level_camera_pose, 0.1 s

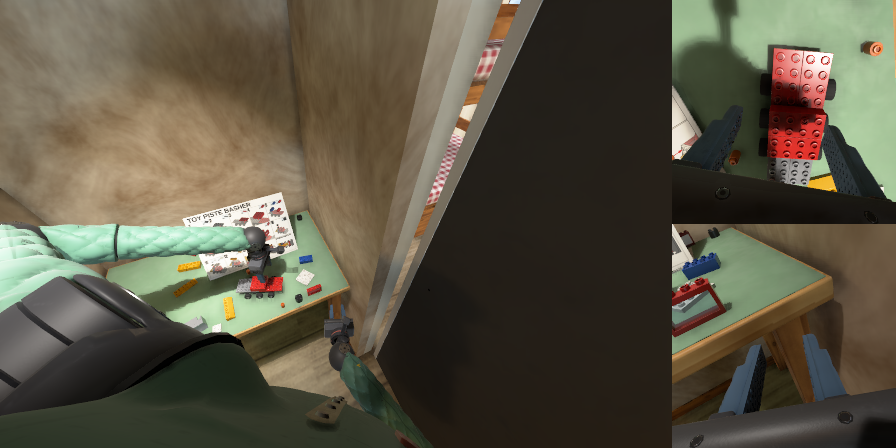R 6 919 411, -7 33 94, 100 5 6, 35. L -290 802 514, 0 100 0, -9 0 -100, 72. Base. Head 25 45. Camera 912, 0 71 70, 100 0 0
R501730353493533594600505506035 L427701379500600500491500400072 B500500500 E500500

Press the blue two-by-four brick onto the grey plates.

L437701387500600500460500408079 E499500
